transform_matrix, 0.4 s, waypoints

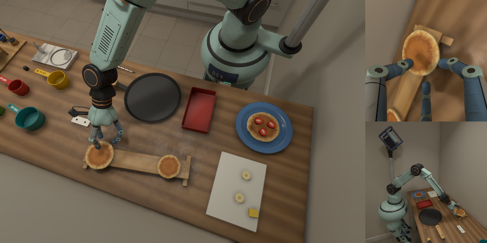R 617 -248 67, 58 9 -81, -80 -13 -59, 51, tips 0 -34 147, 29 17 147, -29 17 147. Base. Camera 656 128 723, -33 -22 -92, -48 88 -4
matrix: 0.155 -0.800 0.580 0.617 -0.988 -0.126 0.090 -0.248 0.001 -0.587 -0.809 0.067; gripper: 0.051; thumb: 0.000 -0.034 0.147; index: 0.029 0.017 0.147; middle: -0.029 0.017 0.147
base: 0.000 0.000 0.000

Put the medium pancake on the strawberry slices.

matrix: 0.154 -0.799 0.581 0.621 -0.988 -0.126 0.089 -0.243 0.002 -0.588 -0.809 0.032
